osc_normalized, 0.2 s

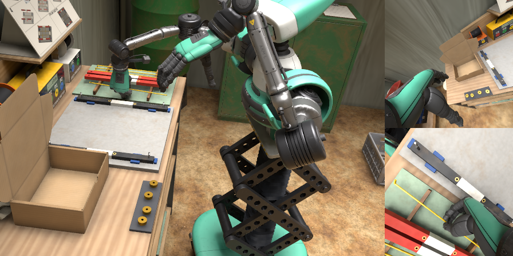R 515 -341 893, -22 -73 -64, 18 61 -77, 1, tips 15 39 125, 24 55 125, 6 54 126, -10 41 61, -21 40 56. L 413 323 1268, 0 0 -100, -100 0 0, 96, tips 15 12 123, 21 -106 124, 4 -106 125, -13 -107 122, -28 -104 102. Base. Camera 589 1151 1701, -20 -81 -55, -98 18 9

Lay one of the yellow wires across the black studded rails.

[0.000, 0.000, 0.000, 0.000, 0.000, 0.000, 1.00, 0.000, -0.021, 0.001, 0.003, 0.008, -0.001, 0.001, 0.006, 0.002, 0.000, 0.000, 0.000, 0.000, 0.000, 0.000, 0.000, 0.000, 0.000, 0.000, 0.000, 0.000, -1.00, 0.000, 0.000, 0.000, 0.000, 0.000, 0.000, 0.000, 0.000, 0.000, 0.000, 0.000, 0.000, 0.000, 0.000, 0.000, 0.000, 0.000, 0.000]
